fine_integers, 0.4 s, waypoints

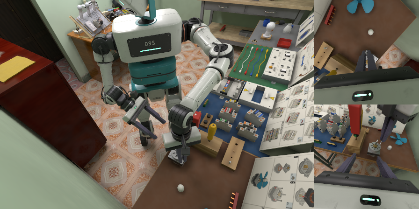R 450 -26 116, 45 65 -62, 82 -57 0, 82. L 603 50 102, 12 1 -99, 8 -100 0, 8. Base. Camera 863 -25 759, -66 1 -75, 13 99 -10
44993,-2592,11646,-22258,-11595,-10814,8172,60340,5015,10172,-31289,-1238,-1829,801,0,0,0

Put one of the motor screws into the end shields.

44997,-2583,11647,-22221,-11610,-10836,8172,60408,4999,8103,-31294,-1205,-1814,2,-2,-3,-3
